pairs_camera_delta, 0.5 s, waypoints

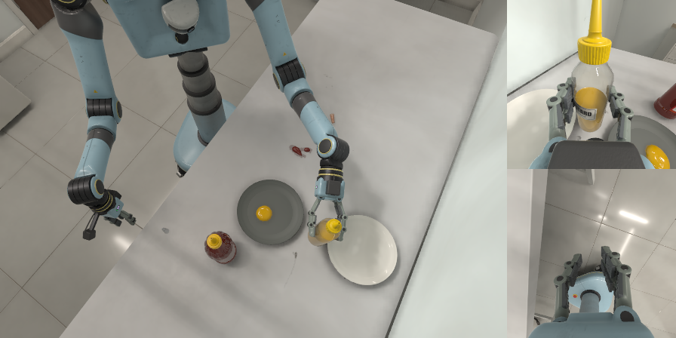R -424 173 919, 7 51 85, -98 -14 16, 34. L 185 171 711, -13 98 -16, -99 -13 2, 52. Camera 1612, -3 -40 -92

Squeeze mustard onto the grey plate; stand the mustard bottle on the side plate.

R: position x=+0 y=+0 z=+0 rotation rx=+0.0 ry=+0.0 rz=+0.0 | L: position x=+112 y=+16 z=-14 rotation rx=-0.4 ry=-4.4 rz=-17.4 grip=-2
